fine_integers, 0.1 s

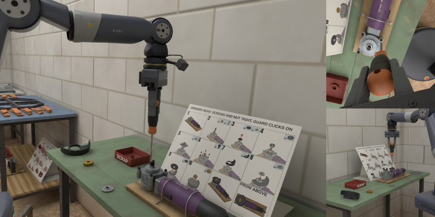R 557 63 278, 1 -1 -100, -54 -84 1, 31. Camera 348 -617 411, 32 93 -17, 95 -32 6
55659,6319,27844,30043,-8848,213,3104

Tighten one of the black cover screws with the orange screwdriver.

55642,5948,26524,30206,-8293,234,20
